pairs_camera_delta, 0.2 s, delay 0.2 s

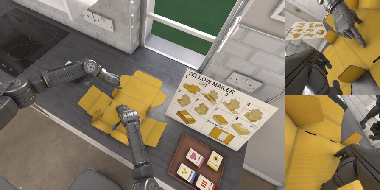R -123 118 889, -6 48 87, -45 -79 41, 64, tips 12 -13 101, 13 91 103, 5 37 63, -8 34 55, -18 33 50. L -154 -47 892, 12 26 96, -91 -36 21, 18, tips 13 -18 90, 14 -61 91, 5 -36 62, -9 -34 56, -18 -33 50. Base. Camera 844, 5 -49 -87

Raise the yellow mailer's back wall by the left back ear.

R: position x=+0 y=+8 z=+10 rotation rx=-1.0 ry=+0.2 rz=-0.1 grip=+2 thumb thumb_x=+4 thumb_y=-1 thumb_z=-1 index index_x=+2 index_y=+4 index_z=-2 middle middle_x=+0 middle_y=+0 middle_z=+0 little little_x=+0 little_y=+0 little_z=+0 | L: position x=+1 y=+17 z=+30 rotation rx=-0.1 ry=+0.0 rz=+0.0 grip=-9 thumb thumb_x=+1 thumb_y=-5 thumb_z=+0 index index_x=+1 index_y=+9 index_z=+0 middle middle_x=+0 middle_y=+0 middle_z=+1 ring ring_x=+0 ring_y=+1 ring_z=+0 little little_x=+1 little_y=+0 little_z=+0 | base forward=+0 left=+0 turn_left=+0.0
